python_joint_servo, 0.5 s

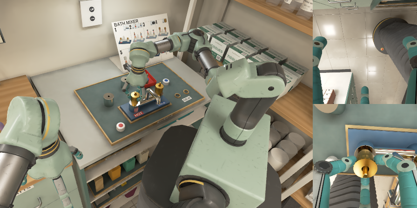R joints 100 57 -100 117 -119 105 -10, 433 -282 125, 0 0 -100, -81 -59 0, 36, tips 0 -26 146, 25 13 146, -20 13 146. L joints 115 54 -88 121 -110 126 -64, 379 248 270, 0 0 -100, 0 -100 0, 142, tips 0 82 147, 71 -41 147, -71 -41 147. Torso joints 376. Base. Camera 115 401 818, 21 -69 -69, -90 -42 14
right.servo_j([1.753, 0.989, -1.739, 2.037, -2.069, 1.830, -0.166])
right.gripper.move(0.036)
right.move_thumb(0.000, -0.026, 0.146)
right.move_index(0.025, 0.013, 0.146)
right.move_middle(-0.020, 0.013, 0.146)
left.servo_j([2.011, 0.936, -1.539, 2.116, -1.915, 2.191, -1.116])
left.gripper.move(0.142)
left.move_thumb(0.000, 0.082, 0.147)
left.move_index(0.071, -0.041, 0.147)
left.move_middle(-0.071, -0.041, 0.147)
torso.move(0.376)
base.move(0.000, 0.000, 0.000)

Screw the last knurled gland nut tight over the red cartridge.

right.servo_j([1.617, 0.998, -1.559, 2.031, -2.166, 1.959, 1.122])
right.gripper.move(0.021)
right.move_thumb(0.000, -0.009, 0.140)
right.move_index(0.004, -0.001, 0.135)
right.move_middle(-0.003, 0.002, 0.137)
left.servo_j([2.012, 0.935, -1.538, 2.117, -1.914, 2.192, -1.115])
